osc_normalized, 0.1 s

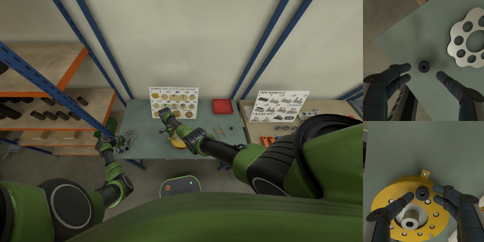R 503 -4 909, 2 -1 -100, 97 26 1, 35, tips 0 -27 145, 12 25 146, -12 26 146. L 480 381 871, -3 3 -100, 71 -70 -5, 48, tips 0 33 145, 12 -32 146, -12 -32 146. Base. Head -11 60. Camera 100 -10 1827, 49 -9 -87, -19 -98 0

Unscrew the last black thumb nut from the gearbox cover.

[0.000, -0.002, 0.002, -0.009, -0.009, -0.359, 0.43, 0.000, 0.000, 0.000, 0.000, 0.000, 0.000, 0.000, 0.000, 0.000, 0.000, 0.000, 0.000, 0.000, 0.000, 0.000, 0.23, 0.000, 0.000, 0.000, 0.000, 0.000, 0.000, 0.000, 0.000, 0.000, 0.000, 0.000, 0.000, 0.000, 0.000]
